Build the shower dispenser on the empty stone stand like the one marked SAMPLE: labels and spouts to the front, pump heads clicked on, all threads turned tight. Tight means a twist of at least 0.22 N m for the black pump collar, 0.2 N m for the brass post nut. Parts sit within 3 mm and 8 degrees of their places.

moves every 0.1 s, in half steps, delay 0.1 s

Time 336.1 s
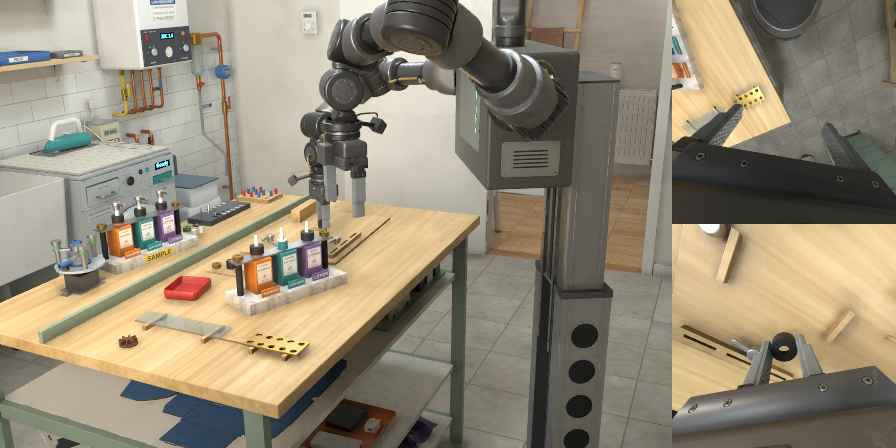C518 R488668765500600500466500594033e530562791 L503599576500600500541500409110e533511525

R500498500500498500500
R497490486500490500500
R491476465500480500500
R484458431500462500500
R478446406500444500500
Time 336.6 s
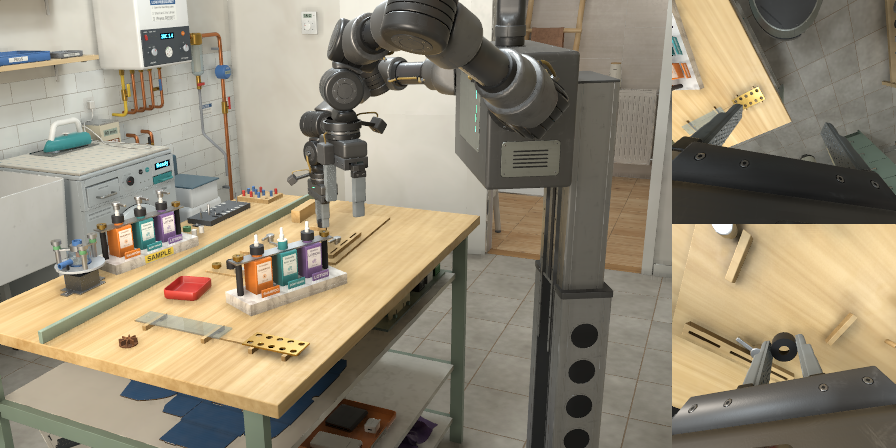C518 R487666762500600500460500591033e528561790 L503599576500600499541500409110e533511525

R472442384500430500500
R470444374499424498500
R468446371499424498500e426458417
R468448371500422500500
R468450371500422500500
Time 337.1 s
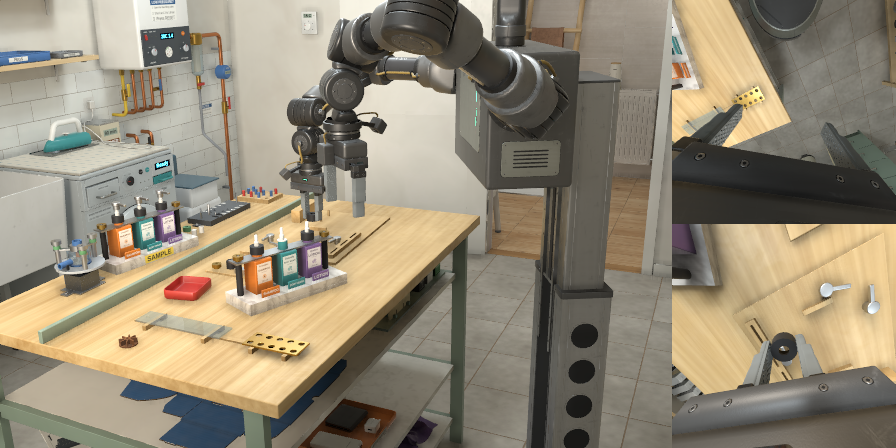C518 R481654738500600500420500560033e514553776 L503599576500600499541500409110e532511525

R470450370500422500500
R469448372500424500500
R468448371500424500500
R469452372500424500500
R469458372500424500500e472460375
